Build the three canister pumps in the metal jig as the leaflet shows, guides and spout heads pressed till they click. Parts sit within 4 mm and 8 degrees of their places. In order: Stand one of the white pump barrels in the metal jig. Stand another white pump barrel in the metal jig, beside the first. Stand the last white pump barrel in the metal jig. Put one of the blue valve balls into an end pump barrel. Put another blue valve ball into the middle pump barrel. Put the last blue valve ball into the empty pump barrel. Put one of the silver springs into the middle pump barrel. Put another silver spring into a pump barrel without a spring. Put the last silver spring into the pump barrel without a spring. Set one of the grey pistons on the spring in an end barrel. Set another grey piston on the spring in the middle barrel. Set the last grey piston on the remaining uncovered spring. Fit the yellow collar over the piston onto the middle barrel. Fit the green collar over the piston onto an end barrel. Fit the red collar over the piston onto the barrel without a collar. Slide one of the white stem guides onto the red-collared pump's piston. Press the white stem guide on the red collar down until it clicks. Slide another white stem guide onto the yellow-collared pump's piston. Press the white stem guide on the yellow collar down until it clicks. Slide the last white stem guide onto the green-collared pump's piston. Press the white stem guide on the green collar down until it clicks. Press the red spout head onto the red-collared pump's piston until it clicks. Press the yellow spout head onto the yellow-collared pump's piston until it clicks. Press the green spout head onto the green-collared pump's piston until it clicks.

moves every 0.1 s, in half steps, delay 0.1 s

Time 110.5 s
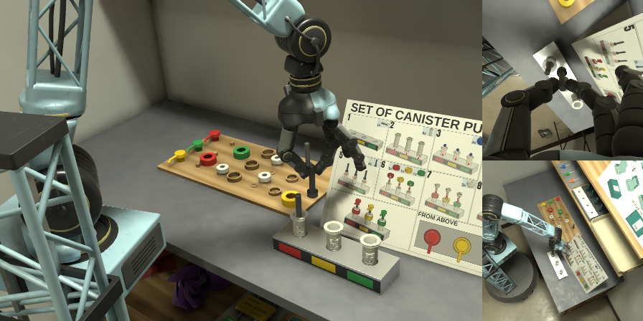C528 R525646503503600502596497527007t500484675i530595676m500514678r470594676e442501473

R532520440
R520514463
R508504484
hold
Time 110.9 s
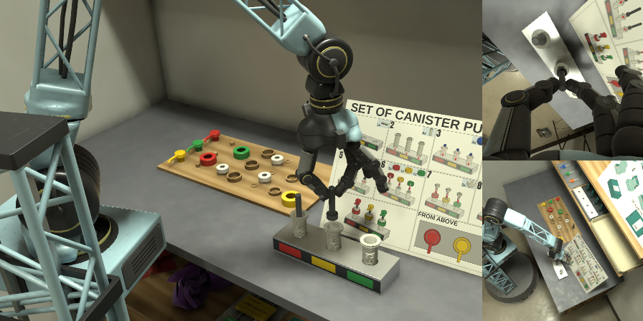C528 R531650491503600502596496527007t500484675i530595676m500514678r470594676e447503472

hold
R500500500498500499500
hold
hold
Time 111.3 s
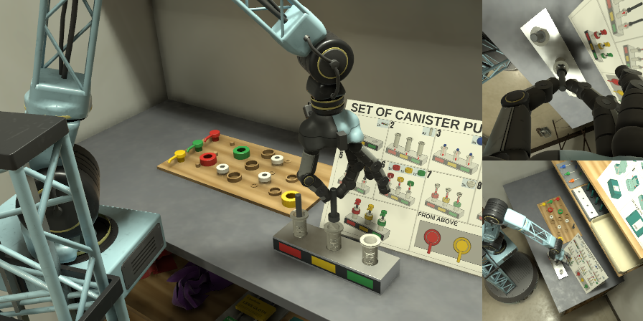C528 R531650491504600501596496527007t500484675i530595676m500514678r470594676e446502472

hold
R499506502
R496512502
R496518502
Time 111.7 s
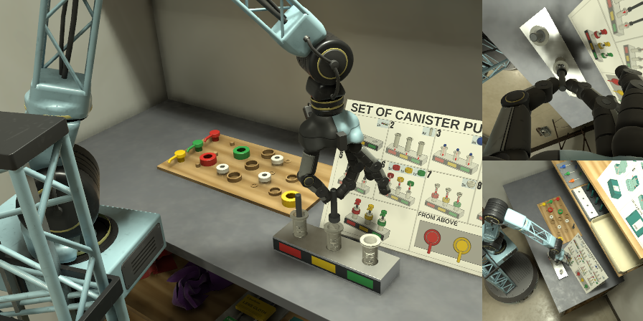C528 R531651491504600501596496527007t500484675i530595676m500514678r470594676e447503473

R497520501
R500520500
R500520500
R500522500
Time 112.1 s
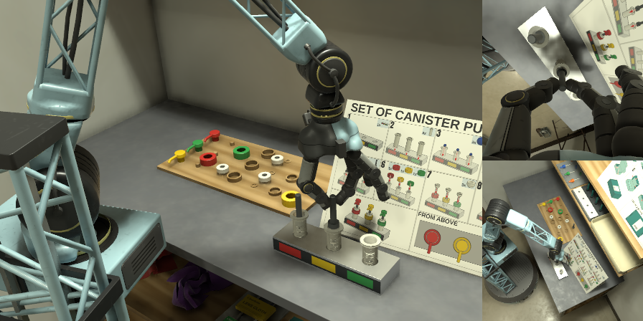C528 R531655492504600501596496527007t500484675i530595676m500514678r470594676e450504473

R498526499
R500524500
R500518500e517506497
R500510500
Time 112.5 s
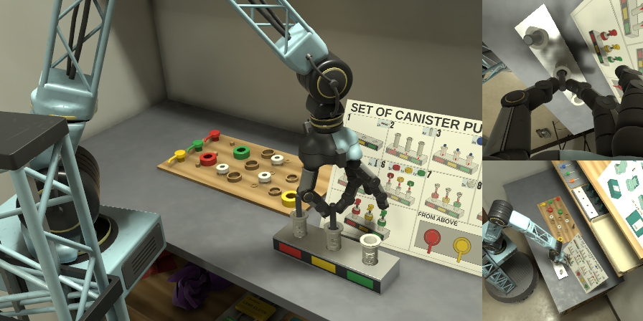C528 R531659492504600501596496527007t500484675i530595676m500514678r470594676e453505474

hold
hold
hold
hold
